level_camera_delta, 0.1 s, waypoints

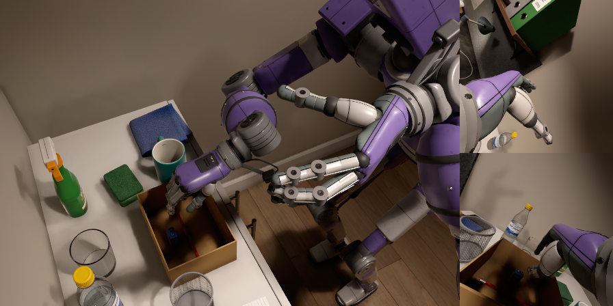R -103 761 462, -42 88 -21, -79 -47 -40, 16, tips 15 25 124, 15 68 125, 6 43 74, -10 40 66. L 58 350 303, -99 -1 11, 11 -13 99, 96, tips 15 12 123, 21 -106 124, 4 -106 125, -13 -107 122. Camera 1690, 0 78 62, 100 0 0

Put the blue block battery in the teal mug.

R490545490505502489499t499500500i500500500m500500500r500500500 L500500500
